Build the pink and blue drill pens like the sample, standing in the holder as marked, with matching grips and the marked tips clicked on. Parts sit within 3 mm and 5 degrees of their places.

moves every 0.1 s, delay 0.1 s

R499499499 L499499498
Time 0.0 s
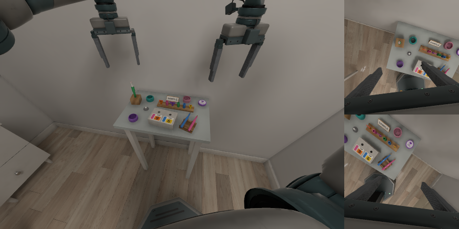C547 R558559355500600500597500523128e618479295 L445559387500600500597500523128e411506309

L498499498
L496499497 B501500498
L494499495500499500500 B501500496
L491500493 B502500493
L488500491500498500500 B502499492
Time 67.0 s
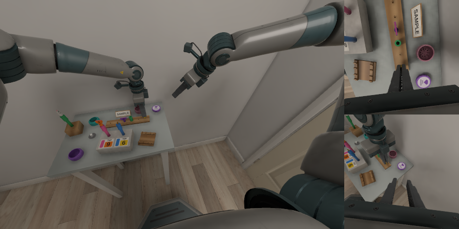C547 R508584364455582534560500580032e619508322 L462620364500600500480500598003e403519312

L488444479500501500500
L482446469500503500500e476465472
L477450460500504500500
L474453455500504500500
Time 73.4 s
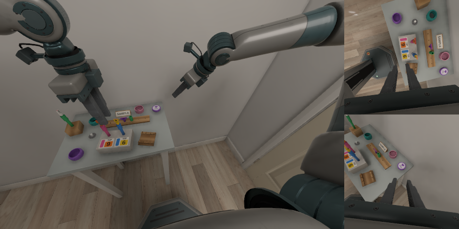C546 R508584365455582534560500580032e619508322 L446574314500600500489500599026e374488270

hold
hold
hold
hold
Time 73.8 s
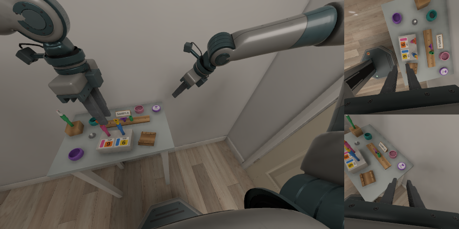C546 R508584365455582534560500580032e619508322 L446574314500600500489500599026e374488270

done
